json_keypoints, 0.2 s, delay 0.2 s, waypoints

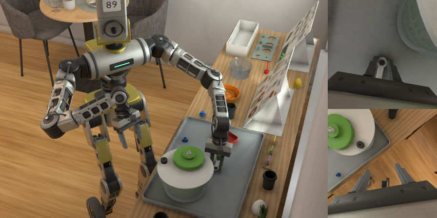R 438 -118 220, 29 8 -95, 25 -97 0, 70. L 578 211 26, 19 -22 -96, -75 -66 1, 29. Base. Camera 1714 -675 1461, -69 38 -61, 49 87 -1
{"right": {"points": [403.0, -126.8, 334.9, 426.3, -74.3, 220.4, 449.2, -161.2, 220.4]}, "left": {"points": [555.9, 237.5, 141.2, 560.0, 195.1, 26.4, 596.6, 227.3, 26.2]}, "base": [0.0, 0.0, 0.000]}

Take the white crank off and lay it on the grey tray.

{"right": {"points": [403.4, -127.2, 334.6, 426.6, -74.6, 220.1, 449.5, -161.5, 220.1]}, "left": {"points": [555.5, 237.7, 136.2, 553.5, 189.7, 21.5, 602.8, 233.2, 21.2]}, "base": [-0.2, 0.0, 0.000]}
